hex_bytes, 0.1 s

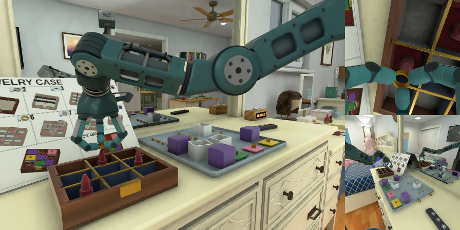R -186 158 483, -7 98 17, 34 19 -92, 18, tips 0 -19 136, 15 9 136, -15 8 136. Base. Camera 238, 0 15 99, 100 2 0

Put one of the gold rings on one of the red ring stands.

7FE80A833800800800F96800800800800800800800800800800800800
